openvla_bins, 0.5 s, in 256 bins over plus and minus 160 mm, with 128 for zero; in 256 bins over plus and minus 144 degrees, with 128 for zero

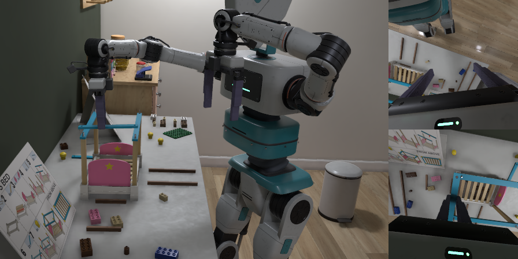R -315 -18 1440, 0 94 33, -7 -33 94, 19. L 78 -59 1256, -6 94 33, 52 31 -80, 128. Base. Camera 772, 6 -94 -33

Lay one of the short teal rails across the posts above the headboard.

128 129 128 128 128 128 0 128 128 128 128 128 128 255 128 128 128
